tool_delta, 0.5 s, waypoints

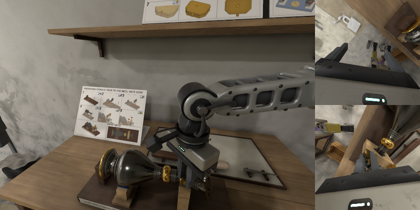R 72 294 223, 0 100 1, -54 0 84, 17. L -358 155 185, 0 100 0, 98 0 19, 110. Base. Camera 463, 0 39 92, 100 0 0

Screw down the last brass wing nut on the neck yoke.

R500498498500500501527 L500500500 B500500500
